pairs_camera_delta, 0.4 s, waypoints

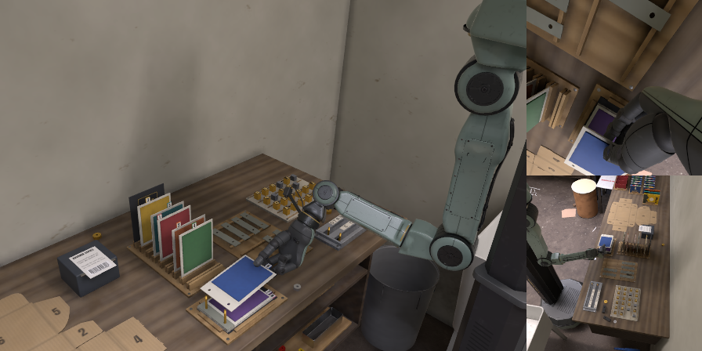R -10 237 1260, -78 39 -49, 6 83 56, 0, tips 19 47 148, 30 65 150, 8 66 149, -13 52 67. Base. Camera 899, 3 -88 -48

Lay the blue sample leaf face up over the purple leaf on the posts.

position x=-7 y=+9 z=-1 rotation rx=+0.0 ry=+0.5 rz=-0.1 thumb thumb_x=+2 thumb_y=+18 thumb_z=-6 index index_x=-2 index_y=-8 index_z=-3 middle middle_x=+0 middle_y=-7 middle_z=-3 ring ring_x=+0 ring_y=+0 ring_z=+0 | base forward=+0 left=+0 turn_left=+0.0
